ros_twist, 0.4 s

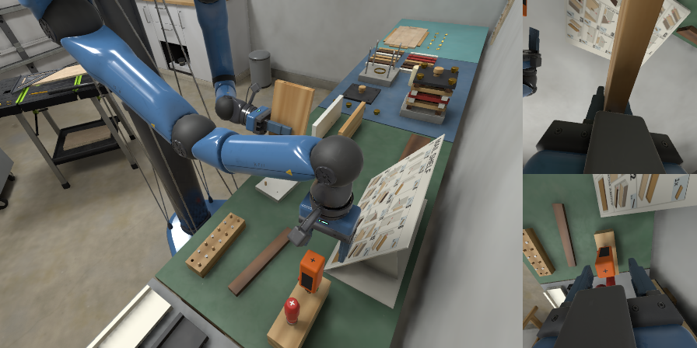R 707 -225 1063, 3 -1 -100, 100 3 3, 66. L 463 60 1085, 99 8 -8, -9 98 -19, 22. Base. Camera 792 -518 1557, -44 57 -70, 83 56 -7

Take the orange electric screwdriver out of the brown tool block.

right_twist: {linear: {x: -0.016, y: -0.031, z: -0.018}, angular: {x: 0.01, y: 0.02, z: -0.02}}
right_gripper: {position: 0.066}
left_twist: {linear: {x: 0.000, y: 0.000, z: 0.000}, angular: {x: 0.00, y: 0.00, z: 0.00}}
left_gripper: {position: 0.000}
cmd_vel: {linear: {x: 0.000, y: -0.002}, angular: {z: -0.001}}
